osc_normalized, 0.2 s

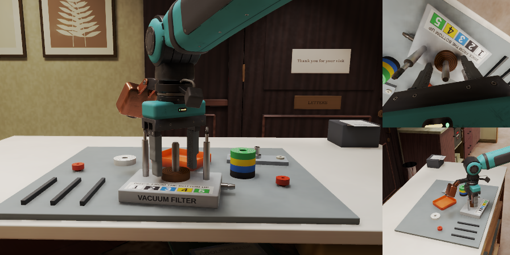R 728 -28 62, 0 0 -100, -16 99 0, 68. Base. Camera 219 211 231, 87 -47 -17, -47 -88 0

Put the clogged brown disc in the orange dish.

[-0.001, 0.000, -0.003, 0.000, 0.000, 0.000, -0.23, 0.000, 0.000, 0.000]
